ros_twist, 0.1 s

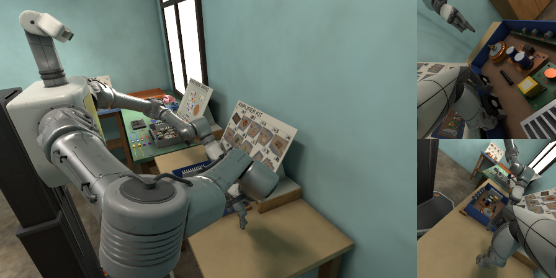R 466 -339 123, 0 0 -100, 1 100 0, 41, tips 12 11 134, 17 90 135, 7 47 80, -11 44 71. L 568 -8 57, 27 1 -96, 0 100 1, 42, tips 12 -10 134, 16 -88 136, 7 -47 72, -11 -45 63. Base. Camera 214 -849 684, 31 84 -44, 92 -38 -8

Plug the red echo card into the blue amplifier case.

right_twist: {linear: {x: 0.000, y: 0.000, z: 0.000}, angular: {x: 0.00, y: 0.00, z: 0.00}}
right_gripper: {position: 0.041}
right_thumb: {thumb_x: 0.000, thumb_y: 0.000, thumb_z: 0.000}
right_index: {index_x: 0.000, index_y: 0.000, index_z: 0.000}
right_middle: {middle_x: 0.000, middle_y: 0.000, middle_z: 0.000}
right_ring: {ring_x: 0.000, ring_y: 0.000, ring_z: 0.000}
left_twist: {linear: {x: -0.002, y: 0.000, z: 0.074}, angular: {x: 0.00, y: 0.00, z: 0.00}}
left_gripper: {position: 0.042}
left_thumb: {thumb_x: 0.000, thumb_y: 0.000, thumb_z: 0.000}
left_index: {index_x: 0.000, index_y: 0.000, index_z: 0.000}
left_middle: {middle_x: 0.000, middle_y: 0.000, middle_z: 0.012}
left_ring: {ring_x: 0.000, ring_y: 0.010, ring_z: 0.021}
cmd_vel: {linear: {x: 0.000, y: 0.000}, angular: {z: 0.00}}
